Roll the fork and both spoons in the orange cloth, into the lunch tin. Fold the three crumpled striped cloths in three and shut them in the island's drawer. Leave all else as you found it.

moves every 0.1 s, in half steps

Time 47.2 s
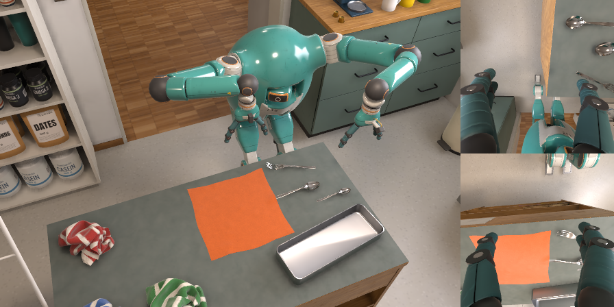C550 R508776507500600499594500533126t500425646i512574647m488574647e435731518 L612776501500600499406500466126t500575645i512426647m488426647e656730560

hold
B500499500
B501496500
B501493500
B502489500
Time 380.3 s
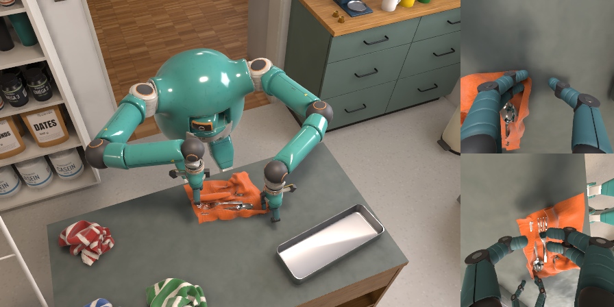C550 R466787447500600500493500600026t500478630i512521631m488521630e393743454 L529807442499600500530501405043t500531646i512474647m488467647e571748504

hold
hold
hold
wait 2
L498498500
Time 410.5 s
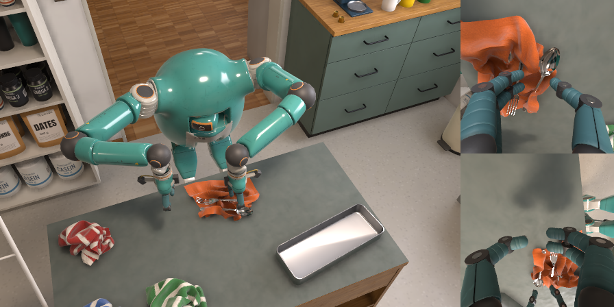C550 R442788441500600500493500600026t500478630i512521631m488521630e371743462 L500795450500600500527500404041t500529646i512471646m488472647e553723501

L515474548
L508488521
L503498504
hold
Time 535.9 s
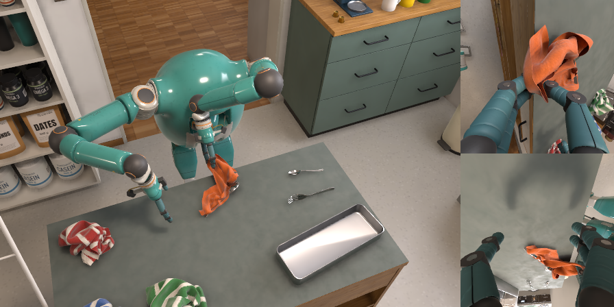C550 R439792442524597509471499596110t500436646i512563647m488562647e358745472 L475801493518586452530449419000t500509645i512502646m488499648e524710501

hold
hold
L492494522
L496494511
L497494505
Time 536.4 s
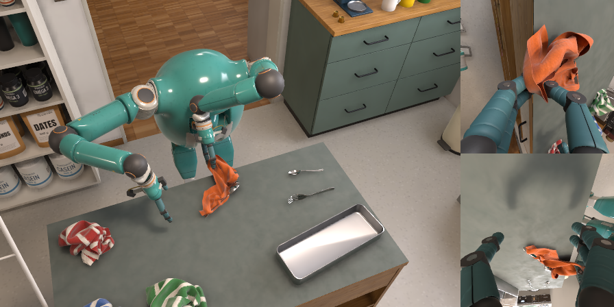C550 R439792442524597509471499596110t500436646i512563647m488562647e358745472 L476801492517586452529449419000t500509645i512502646m488499648e525710501

L499498496
L502500489
L503500485
L506500480
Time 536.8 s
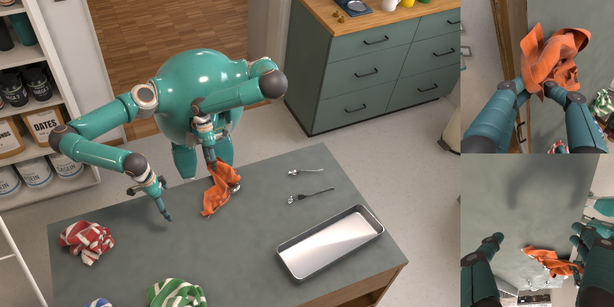C550 R439792443524597509471499596110t500436646i512563647m488562647e358745472 L476802489517587453529450418000t500508645i512501646m488499648e528712500

L508502478
hold
L501500496
hold
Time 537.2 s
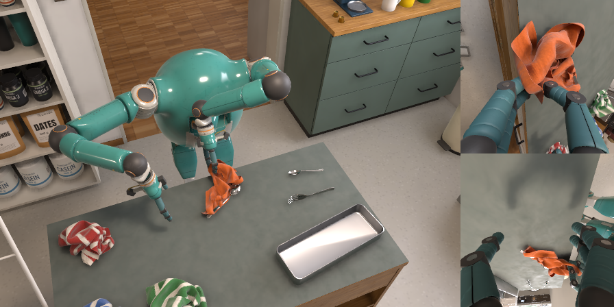C550 R439792443524597509471499596110t500436646i512563647m488562647e358745472 L477802486517587453529450418000t500508645i512501646m488498648e531712500

hold
L520488496503502507500
R502498500498500502500 L538478495509504517500
R506498501499500504500 L546474493510506520500
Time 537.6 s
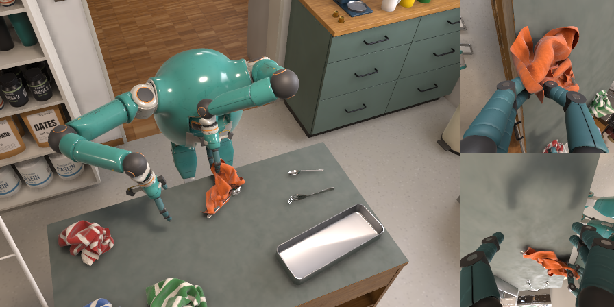C550 R438791442524597508471499596110t500436646i512563647m488562647e359745472 L481799485511589456530454416000t500508645i512501646m488498648e541712502

R506498501 L545476489510506520500
R504498501498498502500 L540478486510506518500
R504498501498498502500 L538480485512506518500e590510546
R508500500499500504500 L535480481510506520500
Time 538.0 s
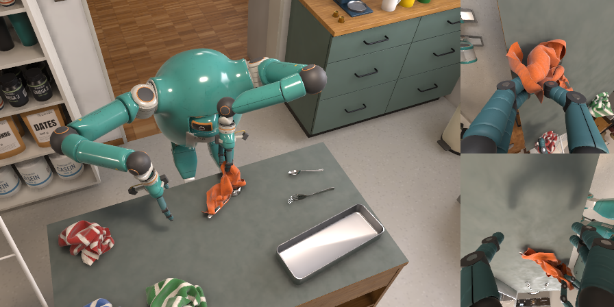C550 R440791443522597508470499595110t500436646i512563647m488562647e360746470 L490794483495593462532466412000t500508645i512501646m488498648e563714511

R508500500 L535482479510506520500
R511500502498498502500 L534486477510504522500
R513498504498498502500 L532488474511504524500
R520500506498498502500 L531490470509504527500
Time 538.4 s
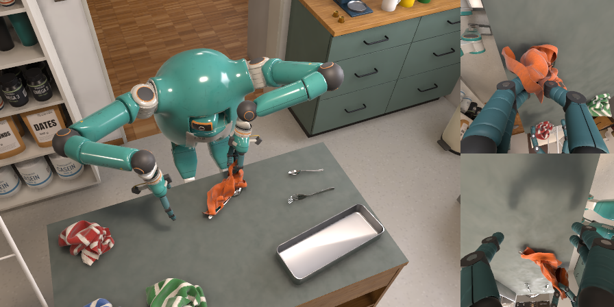C550 R442791443519598507469500595110t500436646i512563647m488562647e363746468 L497791478478593470533478408000t500508645i512501646m488498648e579721521

R524500506498498502500 L530490468508502529500
R530500506500498502500 L532490465508502529500
R534500508500498502500 L531492461510504529500
R536500509498498502500 L528494458510504529500
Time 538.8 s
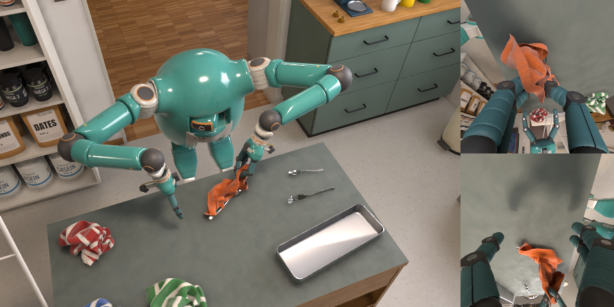C550 R448791445518598507468499595110t500436646i512563647m488562647e368748464 L504789471458588477534492406000t500508645i512501646m488498647e588729528

R536500509498498502500 L525496459507502527500
R522500508 L515498475503500518500
R507500503
L500498500
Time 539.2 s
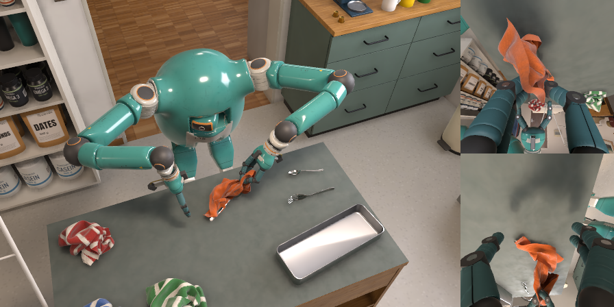C550 R453791446516598506467500594110t500436646i512563647m488562647e372748461 L507788465446582481534500406000t500508645i512501646m488498647e591735530

hold
hold
hold
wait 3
R516498507504500487500t500505500i500498500m500497500 L491490498501502496500e488482490
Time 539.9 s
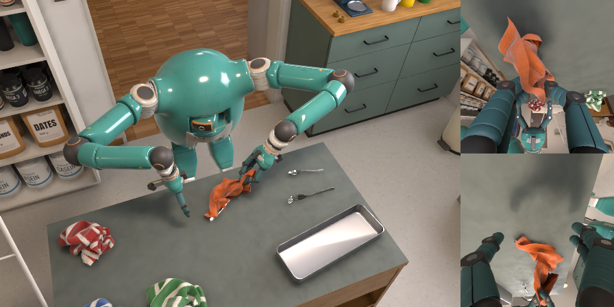C550 R453791446517598506467500594110t500436646i512563647m488562647e372748461 L507788465446582480534500406000t500508645i512501646m488498647e591735530

R529498515509500474500t500506500i500490500m500495500 L481480496502502491500e477474478
R534498518510498469500m500495500 L474478493504500489500
R536498516510498469500i500496500m500495500 L474480491504500489500
R538500515510500469500i500497500m500495500 L474480491504500489500
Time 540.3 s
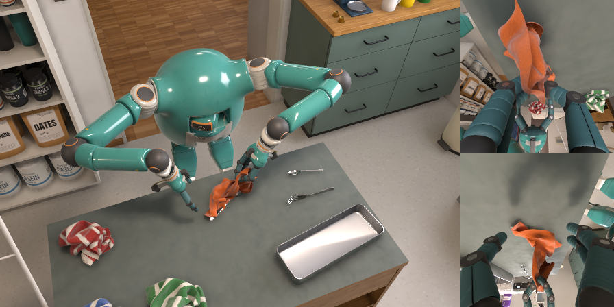C550 R461791450536592513466500594097t500441646i512554647m488557647e369751463 L502784464452586483533500406000t500508645i512501646m488498647e586729524

R540502517510500469500t500502500 L472482491504500489500
R540504517510500469500t500503500e483516509 L469482490504500489500
R538506515510502469500t500504500e485516509 L471484489504500489500
R522504510506502480500i500498500m500496500e491516506 L482490493
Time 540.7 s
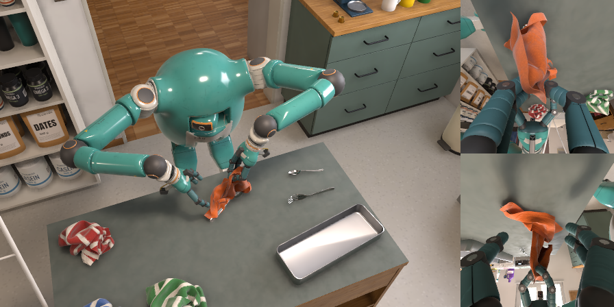C550 R470791454556581520466500594092t500444646i512553647m488554646e366755464 L496780462459590486533500406000t500508645i512501646m488498647e578725517

Ri500500499m500499500 L494496499500500498500
Rt500504500i500497500m500496500
Rt500501500i500501500m500501500
hold
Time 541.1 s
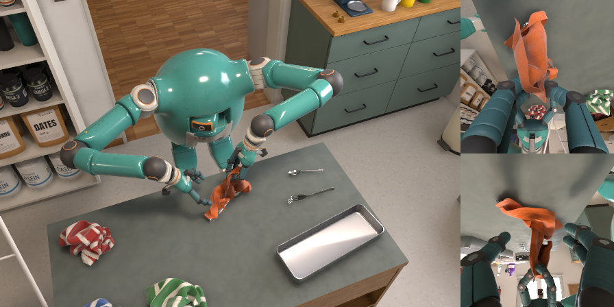C550 R471791454558579520466500594087t500447646i512551647m488551646e366757465 L495780462460591486533500406000t500508645i512501646m488498647e577724517

hold
Rt500499500
hold
hold
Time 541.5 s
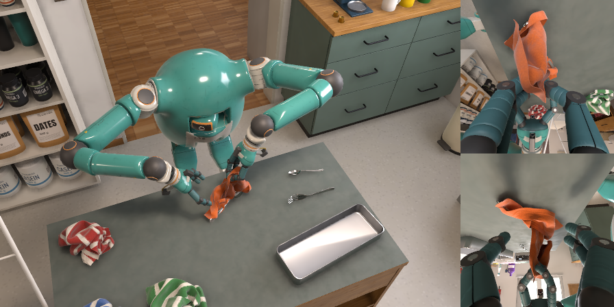C550 R471791454558579521466500594089t500446646i512553647m488553647e366757465 L495780461460591486533500406000t500508645i512501646m488498647e577724517

hold
hold
hold
hold
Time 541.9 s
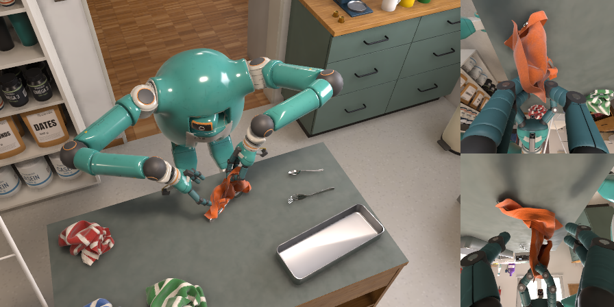C550 R471791454558579521466500594089t500446646i512553647m488553646e366757465 L495780461460591486533500406000t500508645i512501646m488498647e577724517

hold
hold
hold
hold
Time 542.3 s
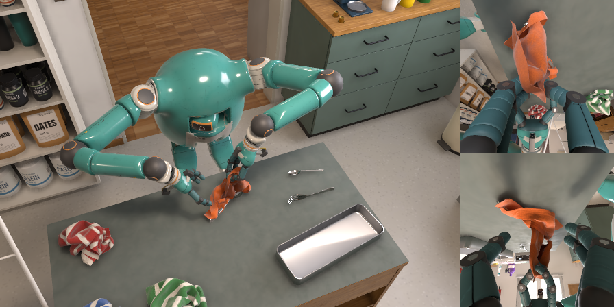C550 R471791454558579521466500594089t500446646i512553647m488553646e366757465 L495780461460591486533500406000t500508645i512501646m488498647e577724517

hold
R520508506t500505500i500496500m500495500
R539516513t500504500i500498500m500497500
R548520515i500497500m500497500 L502500500
